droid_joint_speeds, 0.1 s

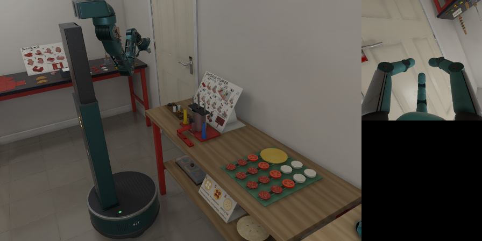R joints -48 27 122 -20 -112 -38, 471 388 400, 59 73 -35, -25 57 78, 35, tips 0 -26 152, 23 13 152, -22 13 153. Torso joints 782. Base. Camera -345 -1714 906, 40 79 -46, 88 -48 -5

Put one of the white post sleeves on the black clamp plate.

[-0.02, -0.37, 0.10, 0.06, -0.02, 1.39, 0.76, 0.000, 0.000, 0.000, 0.000, 0.000, 0.000, 0.000, 0.000, 0.000, 0.000, 0.000, 0.000, 0.00]
